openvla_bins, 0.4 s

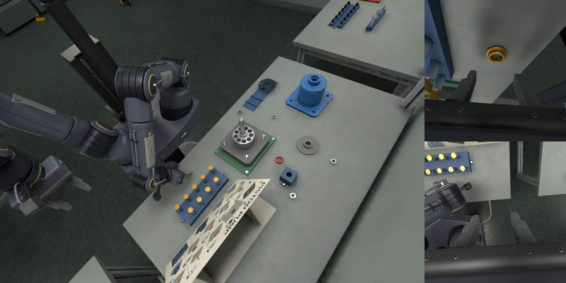R -346 138 527, 20 50 84, -65 71 -27, 50. L -123 122 897, 45 -2 89, -84 -36 41, 60. Base. Camera 1649, -19 -50 -84

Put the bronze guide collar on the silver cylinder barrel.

128 128 128 128 128 128 116 133 141 149 128 128 128 139 128 128 128
